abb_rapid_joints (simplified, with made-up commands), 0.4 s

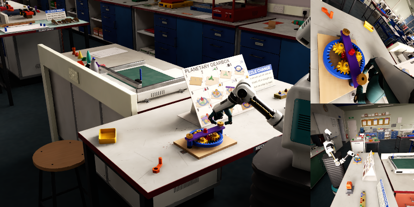R joints 14 26 118 37 -91 -9, 469 -285 72, 1 -2 -100, 91 42 0, 22, tips 17 21 107, 18 71 108, 6 45 63, -10 43 56, -22 41 51. Torso joints 419. Base. Camera -259 1246 885, 55 -75 -38, -81 -58 -3
MoveAbsJ [13.5,25.9,117.5,37.1,-90.9,-8.9], v10, fine, tool0;
g_MoveTo 22.0;
Set_thumb [17.4,20.6,107.1];
Set_index [17.9,70.6,108.1];
Set_middle [6.4,44.6,62.9];
Set_ring [-10.1,42.7,56.1];
Set_little [-21.9,41.4,51.3];
Set_torso [418.7];
Set_base [0.0,0.0,0.0];

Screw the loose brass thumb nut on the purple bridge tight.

g_MoveTo 32.0;
Set_thumb [15.8,14.2,107.8];
Set_index [15.5,79.5,108.2];
Set_middle [6.4,43.3,72.8];
Set_ring [-10.0,40.9,62.8];
Set_little [-21.6,39.7,57.2];
Set_base [-0.1,0.0,0.0];
